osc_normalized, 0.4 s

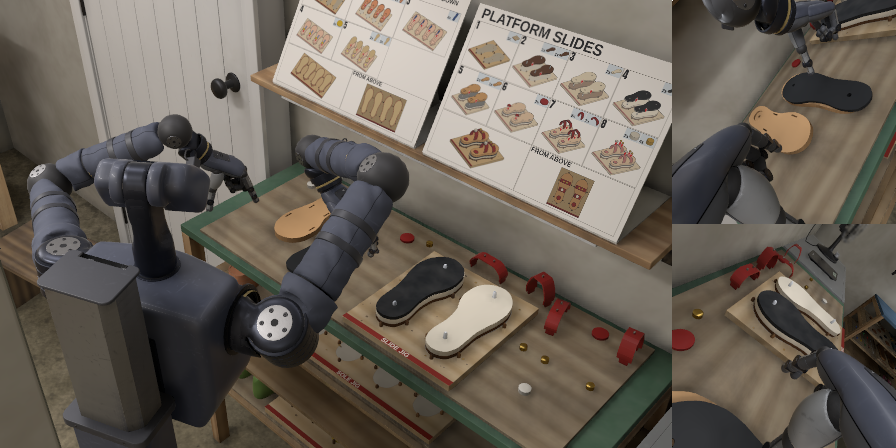R 516 -177 877, 0 -1 -100, -33 -94 1, 94, tips 15 -8 124, 24 101 126, 7 101 125, -10 41 66, -22 40 59. L 492 111 921, 0 0 -100, -64 77 0, 63, tips 15 6 124, 15 -100 125, 6 -43 74, -10 -41 66, -22 -39 60. Base. Camera -837 -717 1991, 74 32 -59, 39 -92 -1

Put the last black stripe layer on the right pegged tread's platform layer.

[0.119, 0.335, -0.111, 0.006, 0.011, 0.029, -0.96, 0.000, 0.000, 0.000, 0.000, 0.000, 0.000, 0.000, 0.000, 0.000, 0.000, 0.000, 0.000, 0.004, -0.006, 0.009, 0.000, 0.000, 0.000, 0.000, 0.000, 0.000, -0.32, 0.000, 0.000, 0.000, 0.000, 0.000, 0.000, 0.000, 0.000, 0.000, 0.000, 0.000, 0.000, 0.000, 0.000, 0.000, 0.000, 0.000, 0.000]
